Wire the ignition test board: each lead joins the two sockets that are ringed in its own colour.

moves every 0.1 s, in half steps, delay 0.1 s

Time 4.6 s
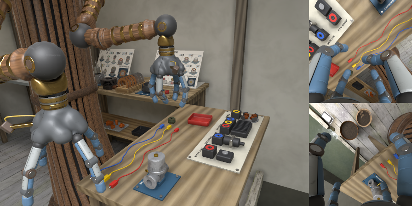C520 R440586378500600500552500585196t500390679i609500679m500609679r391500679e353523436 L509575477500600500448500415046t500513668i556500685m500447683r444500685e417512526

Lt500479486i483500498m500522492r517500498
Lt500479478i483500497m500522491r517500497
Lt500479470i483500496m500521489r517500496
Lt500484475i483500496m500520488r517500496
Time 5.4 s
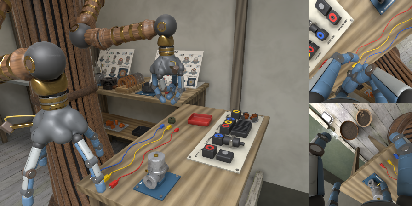C520 R440586378500600500552500585196t500390679i609500679m500609679r391500679e354523436 L509575477500600500448500415000t500466622i520500679m500496661r480500679e417512526

Lm500514489
Lm500513490
Rt500507501i491500502m500491502r509500502 Lm500513489
Rt500532508i475500506m500475506r525500506 Lm500513489
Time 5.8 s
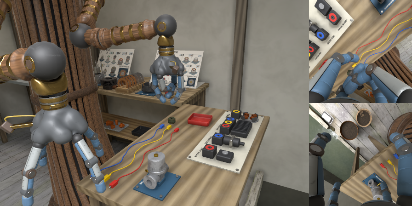C520 R440586378500600500552500585196t500390679i609500679m500609679r391500679e354523436 L509575477500600500448500415000t500467620i520500679m500502655r480500679e417512526

Rt500539508i475500506m500475506r525500506
Rt500539505i475500504m500475504r525500504
Rt500543498i475500502m500475502r525500502 Lm500512490
Rt500546489i475500500m500475500r525500500
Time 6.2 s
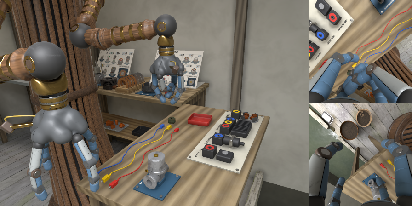C520 R440586378500600500552500585136t500429687i584500685m500584685r416500685e354523436 L509575477500600500448500415000t500468620i520500679m500504654r480500679e417512526

Rt500546483i477500500m500475499r523500500 Lt500498502
Rt500542476i479500499m500476497r521500499
Rt500533479i482500499m500476496r518500499
Rt500526482i482500498m500477494r518500498
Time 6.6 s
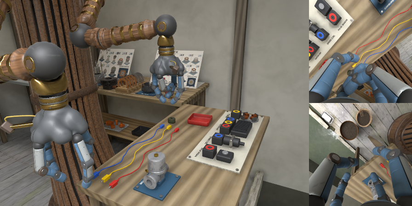C520 R440586378500600500552500585048t500486670i556500685m500554684r444500685e354523436 L509575477500600500448500415000t500467619i520500679m500504654r480500679e417512526

Rt500522484i482500497m500477492r518500497 Lm500512490
Rt500521479i483500497m500478491r517500497
Rt500520472i483500496m500479489r517500496 Lm500512490
Rt500515475i485500496m500480488r515500496
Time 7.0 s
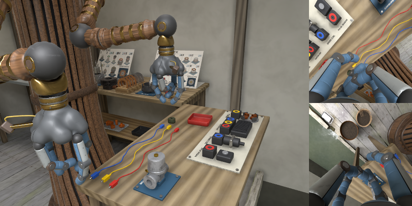C520 R440586378500600500552500585000t500519646i535500683m500526676r465500683e354523436 L509575477500600500448500415000t500467619i520500679m500504653r480500679e417512526

Rm500481487
R498496505m500482486
Rm500483485
R498496505t500501500m500484485
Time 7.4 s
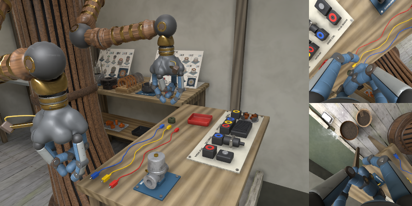C520 R440586378500600500552500585000t500533622i520500679m500504662r480500679e353523436 L509575477500600500448500415000t500467619i520500679m500504653r480500679e417512526

Rm500486487
Rm500487489
R501498506m500487489 L499498507
R510498524 L504502522500504500500m500512489
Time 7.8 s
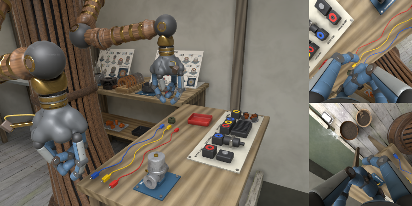C520 R440586378500600500552500585000t500533620i520500679m500498655r480500679e353523436 L509575477500600500448500415000t500467618i520500679m500505653r480500679e417512526

R520500546 L508504543498510501500
R534500568498498501500m500488490 L512506561499516503500
R541500582496498502500m500488490 L516510577499520503500m500512490
R545502596496498502500m500488490 L519514589499526503500
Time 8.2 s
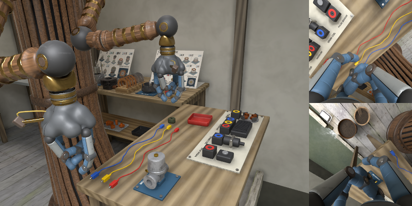C520 R445586387500600499552501586000t500533619i520500679m500496654r480500679e355526440 L511576485499600500442500419000t500467619i520500679m500505653r480500679e417516530

R550502605496496502500m500488490 L520514595500532504500
R551504608496496502500 L521514597501538506500e519528529
R553504608496496502500t500502502 L522514598499542507500e509504505
R552504606495496503500 L522514598501544506500m500512490e507492488
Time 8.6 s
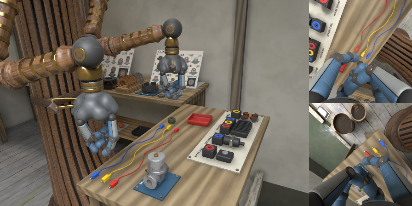C520 R455587409499600496550504587000t500533620i520500679m500496654r480500679e360532448 L515579505497600500424497435000t500467618i520500679m500505653r480500679e420524540

R551506608495496503500 L519514598501548506500e513488480
R551506608495494503500 L519514598501554506500e520490481
R552504610495494503500m500488490 L521514597503558505500e525492483
R552506610495494503500 L522516598504560507500e533494486
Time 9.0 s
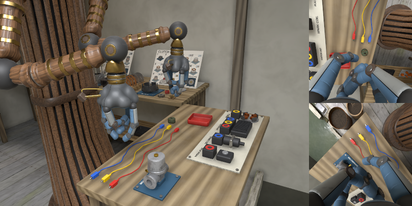C520 R467589432497600492546509588000t500533619i520500679m500496654r480500679e368536454 L520583527492600501405493468000t500467619i520500679m500505653r480500679e422523537

R551506608493494504500m500488490 L521516597504562507500e537496489
R550506605493494504500m500488490 L519516593504564507500e534498492
R547508599493494504500 L519514589504566509500e533502495
R543508590495494503500e558510536 L518512581506564508500e529508505
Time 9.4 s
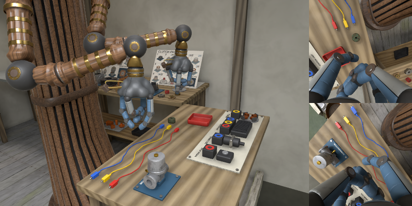C520 R479590456494599486542515590000t500533619i520500679m500496653r480500679e380540460 L524587548489599507402488515000t500467618i520500679m500505653r480500679e429522535

R539506583494494501500e553508534 L515514575505558506500e519528533
R536506582494494501500e555498515 L513512572504558504500e512536547
R536506582494494501500e565482483 L514512573505560506500e511526537
R537508580494494501500e577470462 L515514571505560506500e512512516
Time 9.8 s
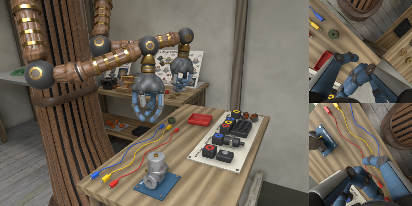C520 R488592474493598481538520590000t500533619i520500679m500495653r480500679e393541466 L528590565489598516420482557000t500467618i520500679m500505653r480500679e433527541

R538510577495494503500e588462461 L515516571507560505500e506520530
R539508579495494503500e597458470 L513514572507562505500e496538560
R538508582494494501500e604452480 L512514574507564505500
R538510586495494503500m500488490e608448493 L511514577507564505500
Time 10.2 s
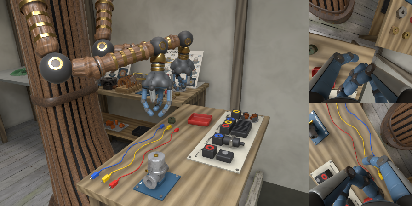C520 R497594492491596475533527591000t500533619i520500679m500495653r480500679e412533459 L532593581493597525456475586000t500467618i520500679m500505653r480500679e433533549

R540510585496494502500e597458521 L513514576507564505500
R540512581496494502500e581474547 L515516575507562505500
R536514576496496502500e568482556 L512516570507554505500
R532512565498496501500 L510514560505544502500e492506515
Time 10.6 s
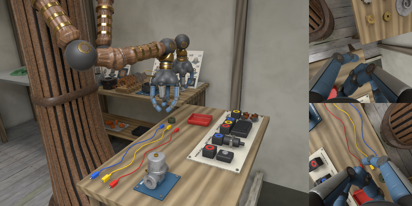C520 R506597510490595469528532590000t500533619i520500679m500495653r480500679e434524465 L536597598503595531503469595000t500467618i520500679m500505653r480500679e430541567

R527510554498496501500 L509512549504532500500e496496493
R520508539 L503508538504516500500
R512508528 L502506526
R504504513m500488489
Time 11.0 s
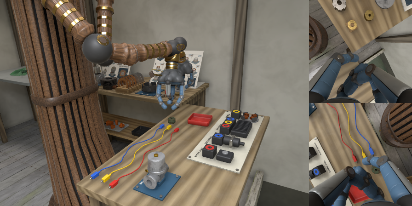C520 R513599523489594466526535590000t500533618i520500679m500495653r480500679e445521476 L538600610509594533526466590000t500467618i520500679m500505653r480500679e429541569

hold
hold
Rm500488490 L497498499
Lm500512489
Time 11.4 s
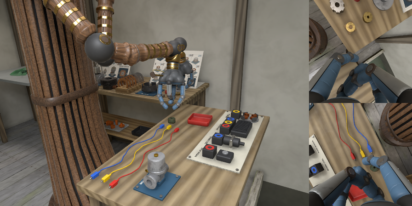C520 R514600525490594467526535590000t500533618i520500679m500495653r480500679e445521477 L539600612510594533526466590000t500467618i520500679m500506653r480500679e429542569

hold
R496498497 L496498497
hold
R496500497 Lm500512490
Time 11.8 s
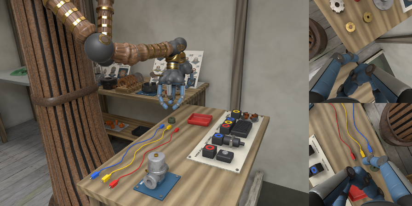C520 R513600525490594467526534590000t500533618i520500679m500495653r480500679e445521477 L539600612510594533526466590000t500467618i520500679m500506652r480500679e429542569

hold
hold
R488510488
R480522477499496498500
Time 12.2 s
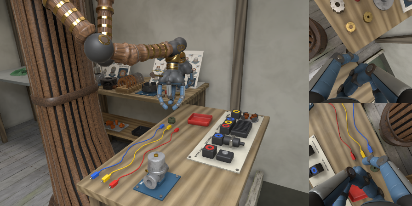C520 R513600525490594467526534590000t500533618i520500679m500495653r480500679e445521477 L539600611510594533526466590000t500467618i520500679m500506652r480500679e429541569

R481520480500484496500
R488510486499470494500
R488508490496456493500
R489510492496446491500 Lm500512489
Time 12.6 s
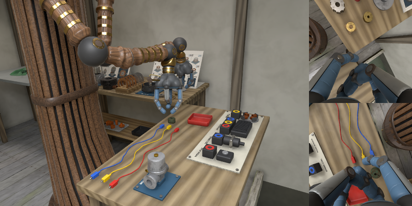C520 R510604520497594466516534593000t500533618i520500679m500495653r480500679e440523472 L538600611510594533526466590000t500467618i520500679m500506653r480500679e429541569

R488510490495440489500e486488444
R488508490495436489500e489478436
R489508492495436489500e489472434
R491508491495436489500
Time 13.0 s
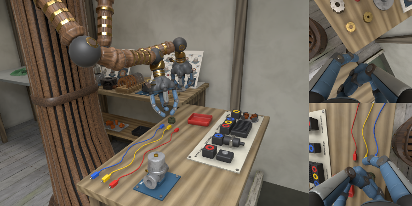C520 R509607519520592466476539589000t500533618i520500679m500495653r480500679e436521460 L538600611510594533526466590000t500467618i520500679m500506652r480500679e429542569

R491508491495434489500
R491508491497434490500
R491508491497436490500 Lm500512490
R492506493497436490500
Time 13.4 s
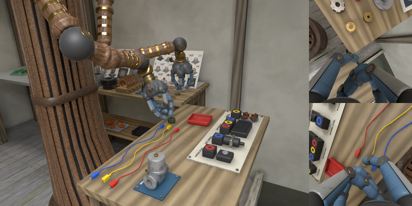C520 R508609517542588478439546565000t500533618i520500679m500495653r480500679e435512445 L538600611510594533526466590000t500467618i520500679m500506652r480500679e429542569

R494506492495436489500 Lt500499503
R496506491495436489500m500488489
R495506494497434490500 Lt500499504
R496506493497434490500 Lt500498504m500512489
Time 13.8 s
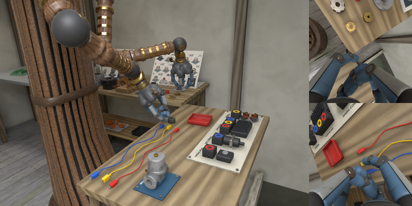C520 R507611516555583498420554527000t500533618i520500679m500494653r480500679e437500433 L538600611510594533526466590000t500467618i520500679m500506652r480500679e429542569

R498506492497434490500
R499506494497434490500
R502506495496434488500m500488490
R502506495495434489500
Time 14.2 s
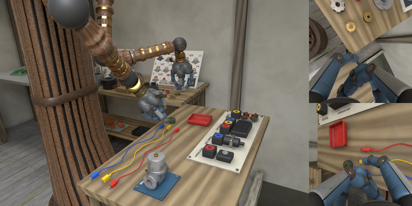C520 R506612515556579525422560483000t500533618i520500679m500494652r480500679e441486426 L538600611510594533526466590000t500467617i520500679m500507652r480500679e429542569

R500506496496438491500
R503506496497442490500 Lt500499503
R504504498498450492500
R504504500497460495500 Lt500498504
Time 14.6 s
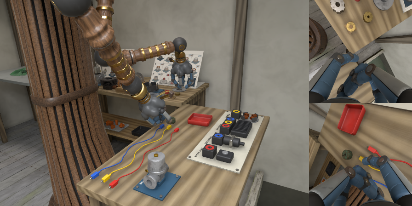C520 R506614514545577546443564448000t500533617i520500679m500494652r480500679e443480424 L538600611510594533526466590000t500467618i520500679m500507652r480500679e429542569

R503510501498476496500
R501514502499490498500m500488489
R501508502
hold
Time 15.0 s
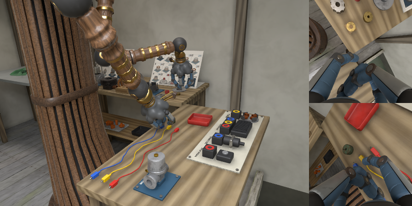C520 R506617514537576553457564437000t500533618i520500679m500494653r480500679e443481425 L538600611510594533526466590000t500467617i520500679m500507652r480500679e429542569

hold
hold
Lt500499503
hold
R501498502 Lt500498504
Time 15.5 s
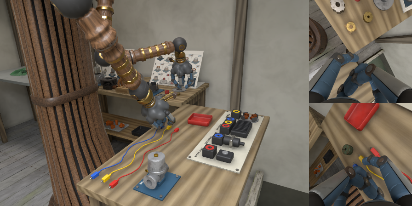C520 R506617514537576553457564437000t500533617i520500679m500494652r480500679e444481425 L538600611510594533526466590000t500467617i520500679m500507652r480500679e429542569

hold
R499498503 Lm500512489
hold
hold
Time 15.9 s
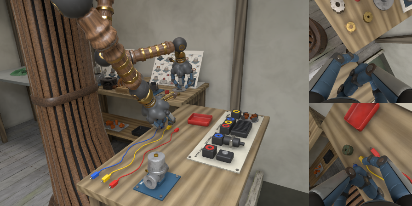C520 R506617515537576553457564437000t500533618i520500679m500494652r480500679e444481425 L538600611510594533526466590000t500467617i520500679m500507651r480500679e429542569

R498482501
R501466497
R505464487500496500500
R507476479501494502500m500488490
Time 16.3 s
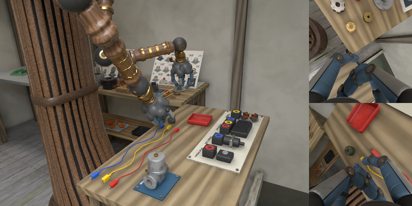C520 R506612514537576553457564436000t500533617i520500679m500494652r480500679e445477424 L538600611510594533526466590000t500467617i520500679m500507651r480500679e429541569

R507504483
R503530492
R499534498
R500524500
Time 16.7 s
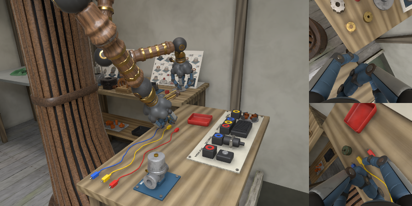C520 R508615511534577554458564436000t500533618i520500679m500494652r480500679e444477423 L538600611510594533526466590000t500467617i520500679m500507651r480500679e429542569

R498512501
hold
hold
hold
R499500503
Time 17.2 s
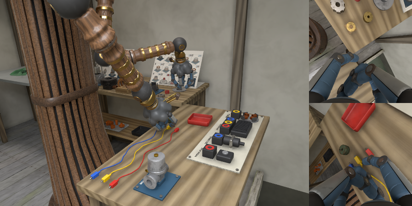C520 R508617510535576554458564436000t500533617i520500679m500494652r480500679e442481424 L538600611510594533526466590000t500467617i520500679m500507651r480500679e429541569

R499502503
Rm500488489
R498500501
hold
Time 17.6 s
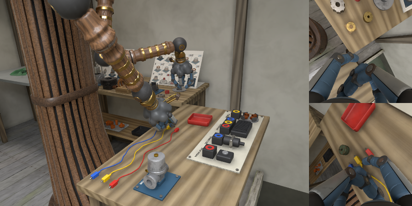C520 R508618511535577554458564436000t500533618i520500679m500494652r480500679e442481424 L538600611510594533526466590000t500467617i520500679m500507651r480500679e429542569

Lt500499505
hold
R498500501
R498502501 Lt500498503
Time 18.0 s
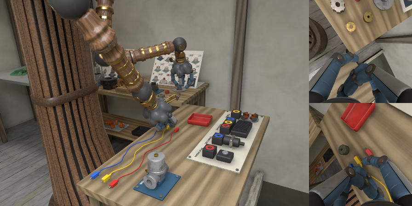C520 R508618511535577554458564436000t500533617i520500679m500494652r480500679e442482424 L538600611510594533526466590000t500467617i520500679m500507651r480500679e429542569

hold
Lt500498504
hold
hold
R499502503 Lt500499505
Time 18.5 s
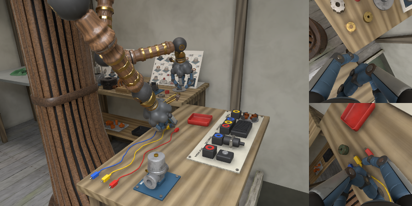C520 R508618510535577554458564436000t500533618i520500679m500494652r480500679e442482424 L538600611510594533526466590000t500467617i520500679m500507651r480500679e429542569

R499504503
hold
Lt500498504
hold
hold
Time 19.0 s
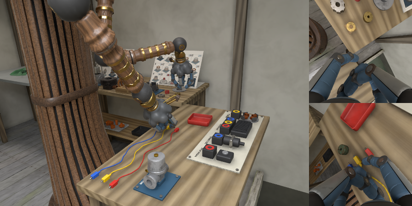C520 R508619511535577554458564436000t500533617i520500679m500494652r480500679e442483425 L538600611510594533526466590000t500467617i520500679m500507651r480500679e429542569

R499486498500502500500
R500476496500506500500
R498488496500506500500 Lt500499505
R499504498500506500500
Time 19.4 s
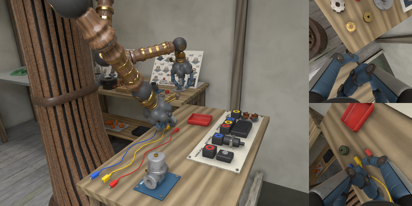C520 R508616510536577553457564437000t500533618i520500679m500494652r480500679e442480424 L538600611510594533526466590000t500467617i520500679m500507651r480500679e429541569

R500506500
hold
Lt500498504
hold
R497498499500502500500 L496500497
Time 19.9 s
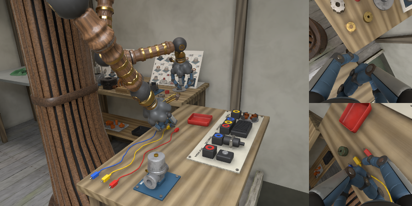C520 R508617510537576553455564438000t500533617i520500679m500494652r480500679e442481424 L538600611510594533526466590000t500467617i520500679m500507651r480500679e429542569

R493492490503512501500 L490498480
R488486481505526502500 L484498459
R486478471508540503500 L476498438500502500500t500499505e478480455
R481474462509550505500e435510463 L471496423e472468436
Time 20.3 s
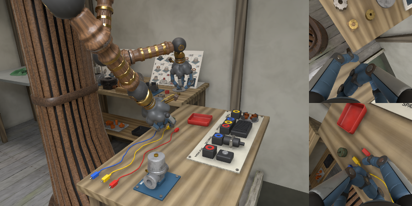C520 R507616507542576550449565444000t500533617i520500679m500494652r480500679e438481421 L537600607510594533526466590000t500467617i520500679m500507651r480500679e427540566

R478472455512556505500e422516460 L469496415500502500500e468468444
R476472452513560505500e415520464 L466498410500504500500
R476472452514562506500e413524469 L467500411500504500500t500498504
R475472450512564507500e414526476 L469500415500504500500
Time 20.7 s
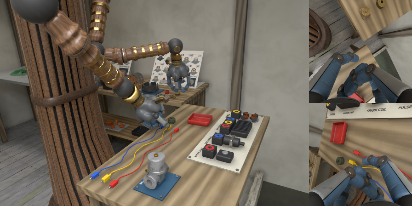C520 R503610497557574536429566476000t500533617i520500679m500494652r480500679e422483412 L530600588510594532528466590000t500467617i520500679m500507651r480500679e419533554

R473474451512564507500e416528484 L472502416500504500500
R473476451513562509500e420530491 L473502418500504500500
R471480450512562510500 L472502420498506501500
R468482449512562510500 L472504425498506501500t500499505
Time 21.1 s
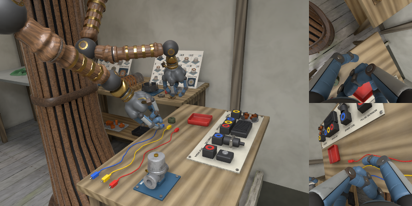C520 R498604484564575514424561520000t500533617i520500679m500494652r480500679e403489408 L524600568512594533531465589000t500467617i520500679m500507651r480500679e412529549

R468484449511562508500 L474504426500506500500
R465488448512562510500 L475504427500506500500
R465492448512562510500 L474504430498504501500
R465494448510562511500e447542524 L475506432498504501500t500498504
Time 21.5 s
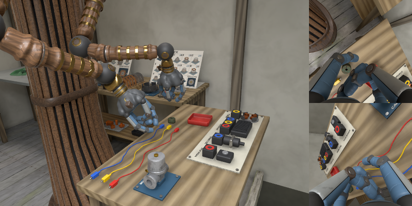C520 R490601471559580492439552560000t500533617i520500679m500494652r480500679e387496409 L518601551513594532535465587000t500467617i520500679m500507651r480500679e407525546

R463498452509562513500 L477508436500506500500
R460500451509562513500 L477506436500506500500
R460504451509562513500 L477508440498506501500
R460508451507560514500 L479510444t500499505e495486485
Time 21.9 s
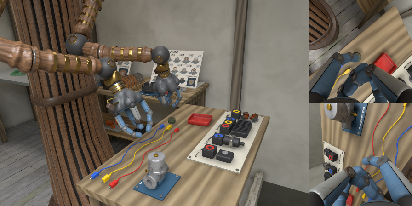C520 R481601459543586474470541586000t500533617i520500679m500493652r480500679e376504414 L513602535514594532538465586000t500467617i520500679m500507651r480500679e404523544

R458510452508560516500t500501504 L480510445497504499500e496486484
R456514452506560517500 L481510447497506499500e498488487
R456516452506558517500 L481510449
R455518455505556520500m500488490e493538539 L483512453500504500500
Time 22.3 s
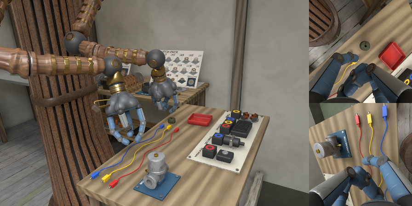C520 R471603447519592466508533594000t500533617i520500679m500493652r480500679e370512421 L508605522515594530542466584000t500467617i520500679m500507651r480500679e403520541

R457518459505552520500 L484512459t500498504
R462518463504548518500m500488490 L487512464
R467516469504538516500m500488489 L488510472498502501500
R474512479502528513500 L492508479
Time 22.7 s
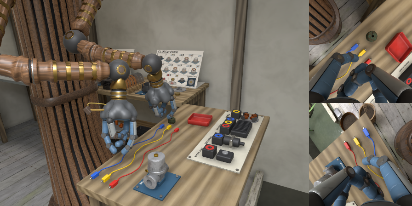C520 R460607437492595468540532586000t500533617i520500679m500493652r480500679e369519429 L505608512516594531543466583000t500467617i520500679m500507651r480500679e404519539

R486504489499516507500 L496504491t500498505
hold
R501498502 Lt500499505
L499498503t500499505
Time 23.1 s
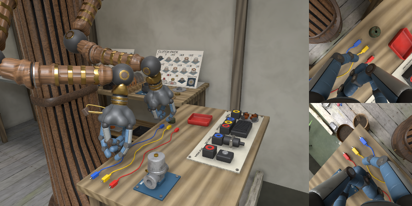C520 R456609434483594471550534580000t500533617i520500679m500493652r480500679e370521431 L504609509516594530544466583000t500467617i520500679m500507651r480500679e405518538

R499500503500500500500
hold
Lt500498504
L500498504
